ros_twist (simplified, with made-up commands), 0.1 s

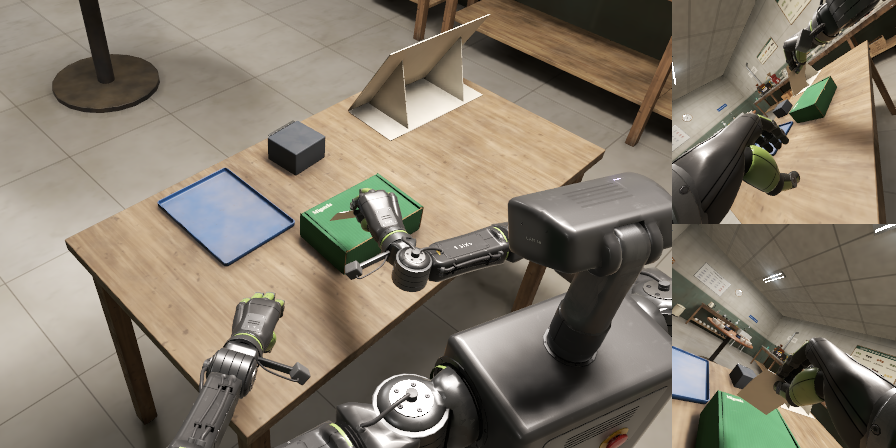R 566 27 1033, 79 -6 -61, 61 -3 79, 0, tips 16 39 124, 21 51 125, 4 50 124, -12 46 121, -28 49 109. L 405 275 952, 39 -27 -88, -72 50 -47, 44, tips 15 -17 125, 21 -76 125, 4 -77 125, -13 -78 121, -28 -79 109. Base. Camera -291 516 1921, 65 -33 -69, -42 -91 5

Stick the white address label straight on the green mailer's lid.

right_twist: {linear: {x: 0.005, y: -0.006, z: -0.002}, angular: {x: 0.00, y: 0.00, z: 0.00}}
right_gripper: {position: 0.000}
right_thumb: {thumb_x: 0.000, thumb_y: 0.000, thumb_z: 0.000}
right_index: {index_x: 0.000, index_y: 0.000, index_z: 0.000}
right_middle: {middle_x: 0.000, middle_y: 0.000, middle_z: 0.000}
right_ring: {ring_x: 0.000, ring_y: 0.000, ring_z: 0.000}
right_little: {little_x: 0.000, little_y: 0.000, little_z: 0.000}
left_twist: {linear: {x: 0.004, y: -0.006, z: -0.002}, angular: {x: 0.00, y: 0.00, z: 0.00}}
left_gripper: {position: 0.044}
left_thumb: {thumb_x: 0.000, thumb_y: 0.000, thumb_z: 0.000}
left_index: {index_x: 0.000, index_y: 0.000, index_z: 0.000}
left_middle: {middle_x: 0.000, middle_y: 0.000, middle_z: 0.000}
left_ring: {ring_x: 0.000, ring_y: 0.000, ring_z: 0.000}
left_little: {little_x: 0.000, little_y: 0.000, little_z: 0.000}
cmd_vel: {linear: {x: 0.099, y: -0.297}, angular: {z: 0.33}}
